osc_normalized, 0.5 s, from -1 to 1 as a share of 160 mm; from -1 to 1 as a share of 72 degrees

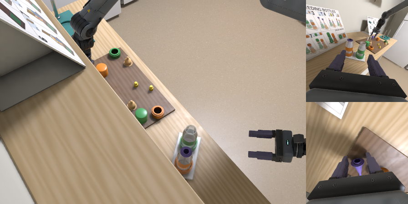R 376 -687 36, 20 -6 -98, -93 -33 -17, 54. L 379 44 181, 33 -92 -21, -94 -34 0, 66. Base. Camera 977 -1 1197, -47 -27 -84, -50 86 1

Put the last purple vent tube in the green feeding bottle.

[0.002, -0.002, -0.001, 0.000, 0.000, 0.000, -0.01, 0.000, 0.000, 0.000, 0.000, 0.000, 0.000, -0.40, 0.000, 0.000, 0.000]
